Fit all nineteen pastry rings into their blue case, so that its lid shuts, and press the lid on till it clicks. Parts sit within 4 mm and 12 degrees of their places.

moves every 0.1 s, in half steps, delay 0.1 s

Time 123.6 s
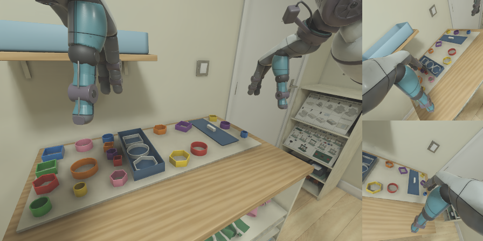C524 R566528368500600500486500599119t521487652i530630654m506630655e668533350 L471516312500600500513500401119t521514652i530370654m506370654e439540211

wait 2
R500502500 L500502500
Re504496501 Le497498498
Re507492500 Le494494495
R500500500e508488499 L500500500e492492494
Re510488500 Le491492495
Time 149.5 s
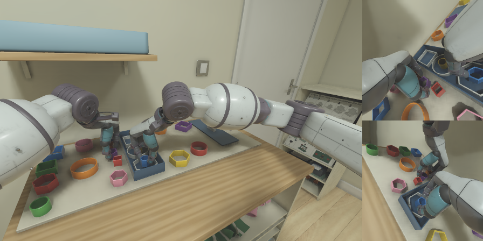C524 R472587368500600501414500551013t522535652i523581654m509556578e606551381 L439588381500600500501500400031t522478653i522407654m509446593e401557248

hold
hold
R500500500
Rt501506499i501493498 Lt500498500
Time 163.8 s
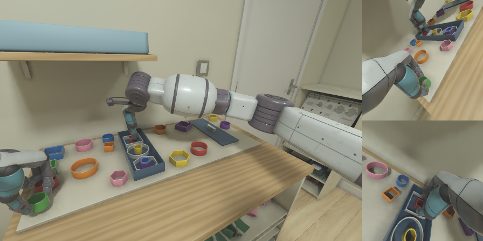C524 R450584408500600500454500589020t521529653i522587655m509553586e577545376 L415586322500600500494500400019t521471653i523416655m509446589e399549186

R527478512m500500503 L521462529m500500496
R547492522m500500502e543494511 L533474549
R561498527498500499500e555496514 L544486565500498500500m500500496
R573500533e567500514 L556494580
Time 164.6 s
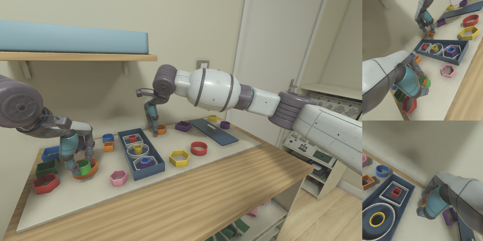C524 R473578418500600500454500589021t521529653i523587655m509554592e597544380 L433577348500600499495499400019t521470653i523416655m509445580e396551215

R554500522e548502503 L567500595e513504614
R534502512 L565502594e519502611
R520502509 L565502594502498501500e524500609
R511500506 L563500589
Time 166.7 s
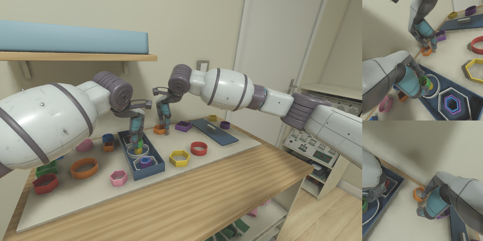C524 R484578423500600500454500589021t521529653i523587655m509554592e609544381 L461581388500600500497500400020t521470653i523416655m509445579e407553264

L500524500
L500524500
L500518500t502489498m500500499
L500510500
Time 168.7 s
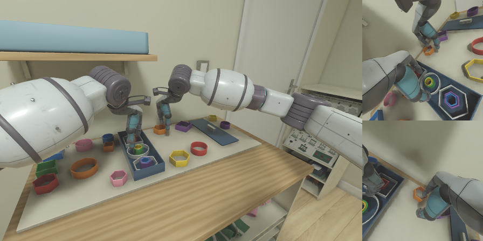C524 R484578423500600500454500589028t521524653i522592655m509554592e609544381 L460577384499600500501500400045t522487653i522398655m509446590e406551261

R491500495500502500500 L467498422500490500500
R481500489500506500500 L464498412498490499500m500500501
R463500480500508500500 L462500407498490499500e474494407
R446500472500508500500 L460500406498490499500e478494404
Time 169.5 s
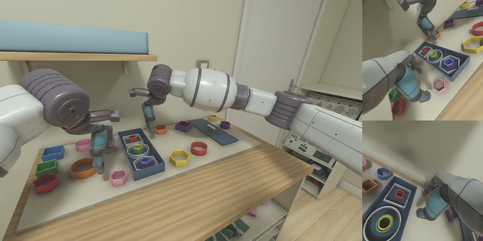C524 R466578413500600499461500592028t521524653i522592655m509554592e593543380 L445576349500600500516500401045t522487653i522398655m509446593e396550226

R399498446501508498500 L471502429498490499500e497494420
R400500446502510501500 L478502445498490499500
R405502450502510501500 L484502462498492499500
R415508454502508501500e407494464 L491504478498494499500
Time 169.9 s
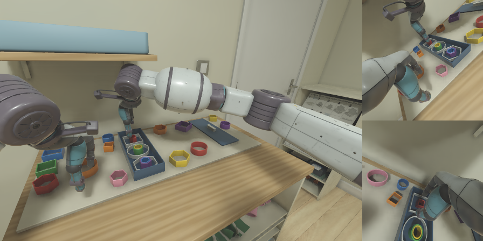C524 R448578403500600499467501594028t521524653i522592655m509554592e572541375 L440577336500600500522500403045t522487653i522398655m509446593e396549209

R427510460502508501500e425492466 L495502490500496500500
R443512468502508501500
R465516481502506501500
R479516488502506501500
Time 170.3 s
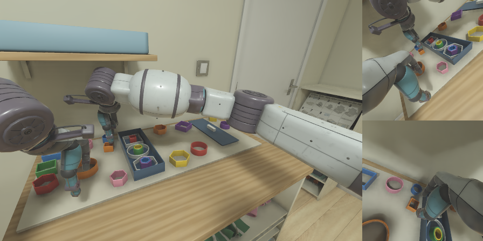C524 R431580394500600500473500596028t521524653i522592655m509554592e555541367 L438577333500600500525500403045t522487653i522398655m509446593e396549206

R491516495
R494510498 L500500500
R498504499
hold
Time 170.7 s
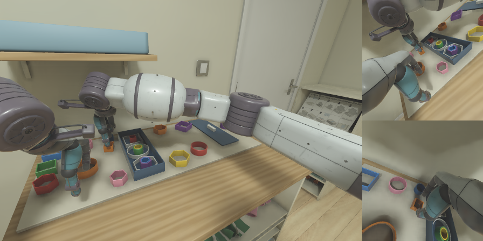C524 R429583393500600500475500597028t521524653i522592655m509554592e552542366 L438577333500600500525500403045t522487653i522398655m509446593e396549206

hold
hold
R501508498497500501500
R499516497
R501522498
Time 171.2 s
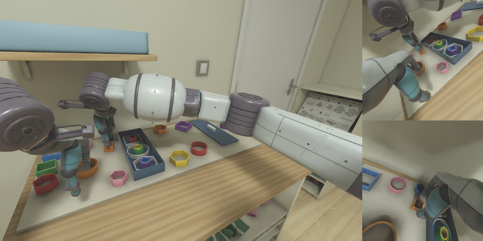C524 R429583393500600500475500597028t521524653i522592655m509554592e552543366 L438577333500600500525500403045t522487653i522398655m509446593e396549206

R501522498
R501518498
R500514500
hold
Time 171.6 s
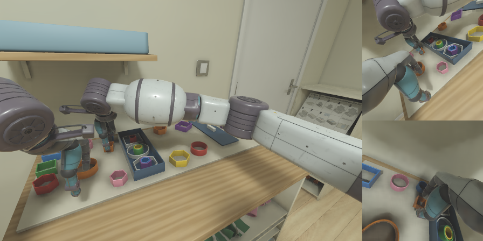C524 R429587392500600499475501597028t521524653i522592655m509554592e552545366 L438577333500600500525500403045t522487653i522398655m509446593e396549206

hold
hold
R500500500t500503500i500497500
R500502500t501507500i501494500
Rt500510500i501491500
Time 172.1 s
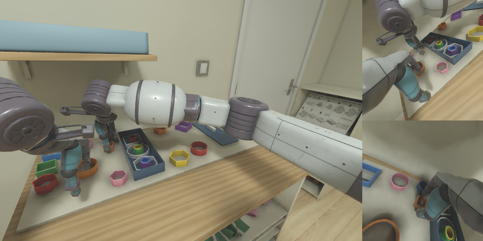C524 R429589393500600499475501597028t521525653i522592655m509554592e552546366 L438577333500600500525500403045t522487653i522398655m509446593e396549206

Rt500505500i501494500
Rt500503500i501494500
Rt500501499i500497499
R500492500t501505498i501493498m500500498
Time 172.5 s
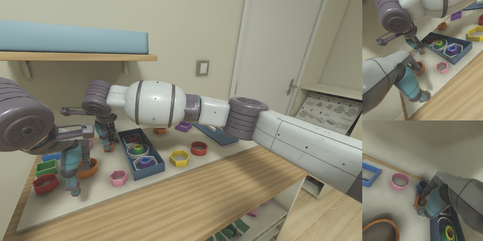C524 R429589393500600499475501597018t521531653i523585655m509554592e552546366 L438577333500600500525500403045t522487653i522398655m509446593e396549206

R500482500t501510498i501490498m500499496e498484499
R502468501500498500500e502476501
R505462504t501510498i501491498m500500496
R515462512500494500500t501510498i501490498m500500496
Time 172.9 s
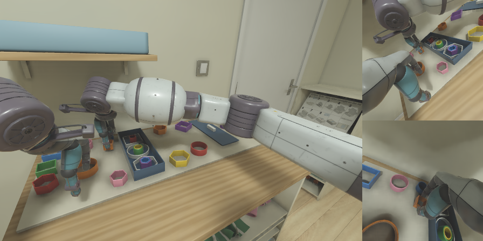C524 R429586393500600499475501597016t521532653i523583655m509553589e552543366 L438577333500600500525500403045t522487653i522398655m509446593e396549206

R525468520500490500500m500500496
R538480531500486500500m500500496
R548490537500484500500
R554496543500484500500m500500496e568500529
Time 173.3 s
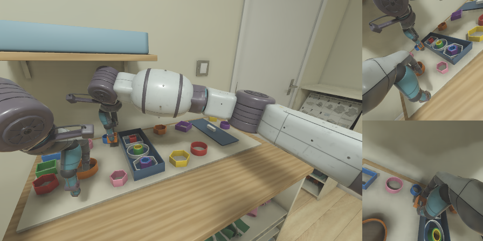C524 R434579396500600500468500595016t521532653i523583655m509553584e558541369 L438577333500600500525500403045t522487653i522398655m509446593e396549205

R555500542500484500500
R548500537500484500500
R539502532498484499500m500501498
R528502523498488499500
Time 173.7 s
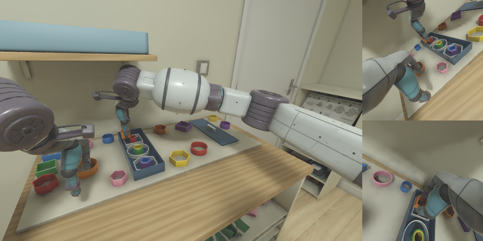C524 R445579405500600501457499591016t521532653i523583655m509553581e571542374 L438577333500600500525500403045t522487653i522398655m509446593e396549205

R518502515500490500500
R508502507m500502499
hold
R500502500
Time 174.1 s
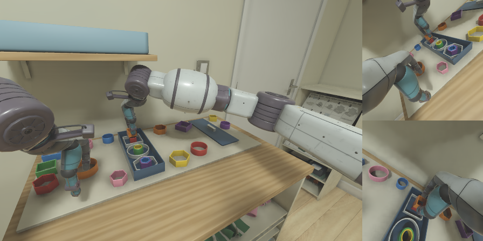C524 R449579408500600500451500587017t521532653i523583655m509554579e577543376 L438577333500600500525500403045t522487653i522398655m509446593e396549205

hold
hold
hold
R502504501500502500500
R502508501497506501500
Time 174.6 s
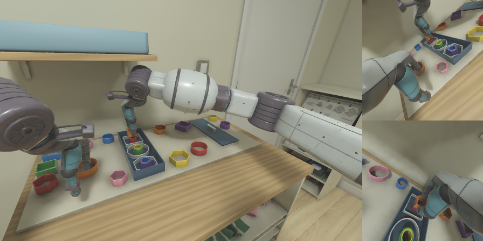C524 R449579408500600500451500587017t521532653i523583655m509556578e577544376 L438577333500600500525500403045t522487653i522398655m509446593e396549205

R502514501
R499518502500502500500
R500524500e502504501
R500524500500498500500
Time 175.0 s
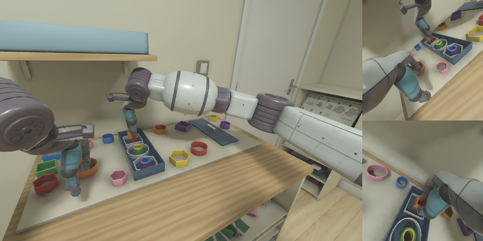C524 R450581408500600499453500588017t521532653i523583655m509556578e577545376 L438577333500600500525500403045t522487653i522398655m509446593e396549205

R500520500
R502518501500498500500
R500510500
hold
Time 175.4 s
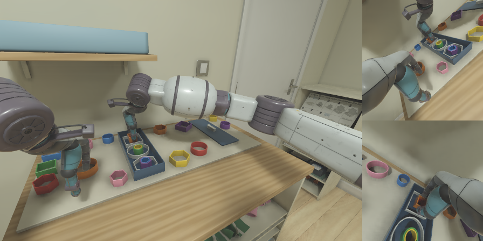C524 R449586408500600500452500588017t521532653i523583655m509556578e578547376 L438577333500600500525500403045t522487653i522398655m509446593e396549205

hold
hold
R500502500t501505499i501495499 L506502507
Rt500501500i500499500 L514502514
Rt500499500i500501500 L528504527
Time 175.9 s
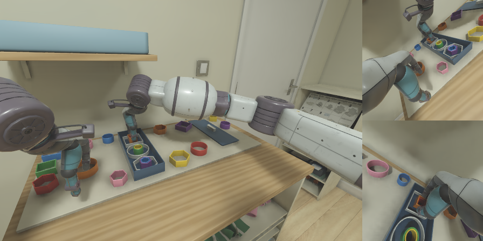C524 R449587408500600500452500588018t521532653i523583655m509556578e578547376 L439577333500600500525500403045t522487653i522398655m509446593e396549206

Rt500499500 L539506538
Rt500499500i500501500 L549508546
Rt500499500i500501500 L550510548
R500490500t500495500i499505500m500500501 L547514545e505502568
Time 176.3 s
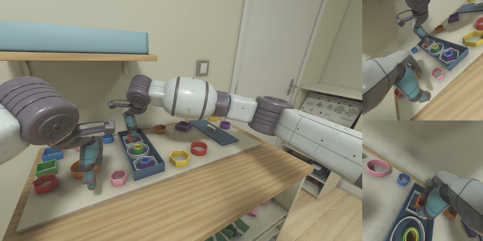C524 R449587408500600500452500588020t521530653i523585655m509556578e578547376 L445578339500600500525500403045t522487653i522398655m509446593e396550217

R500480500t500494500i499506499m500499506 L540518536
R502466501m500500507 L529518526
R506464502500502500500t500498500i500502500m500500507 L518518515
R514468509500504500500m499500507 L508514507
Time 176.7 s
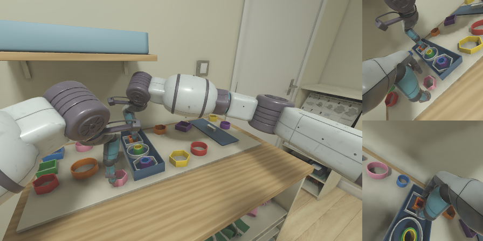C524 R450583409500600500452500588028t521525653i522591654m509555583e577545376 L454582348500600499525499403045t522487653i522398655m509446593e397551229

R525480518500508500500m499499506 L506510502
R545490534500510500500t500501500m500499505e531492509
R561496544500512500500m500499503e545494512
R578500554500512500500m500500502e561498514
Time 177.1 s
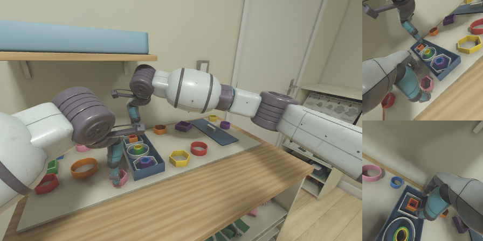C524 R455578412500600500456500590028t521525653i522592655m508555591e581543377 L456584349500600500525500403045t522487653i522398655m509446593e397552230

R588500562500512500500e572502514
R595500567500512500500e574502512
R595502567498510499500e576504509
R595500567499510497500e568502506
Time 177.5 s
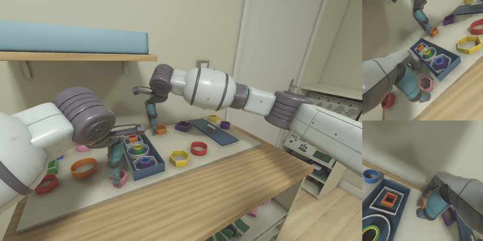C524 R472579425499600500465500594027t521525653i522591655m508554592e595543380 L456584349500600500525500403045t522487653i522398655m509446593e397553230

R595498567501512498500e567502503
R594500564500512500500e565502503
R593500566500512500500e564502500
R595502567500512500500e558502500
